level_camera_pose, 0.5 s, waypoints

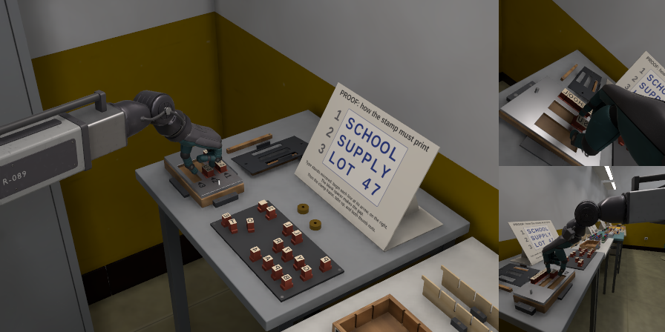R -141 907 1346, -1 100 3, 85 0 53, 13, tips 15 25 122, 15 70 123, 7 36 85, -9 31 78, -18 32 69. Base. Camera 963, -2 56 83, 100 4 0
R465727586499600503585500553013t500500500i500500500m500500500r500500500l500500500 B500500500

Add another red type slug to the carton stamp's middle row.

R470722576499600503585500553010t500501500i500495500m500500501r500500499l500501501
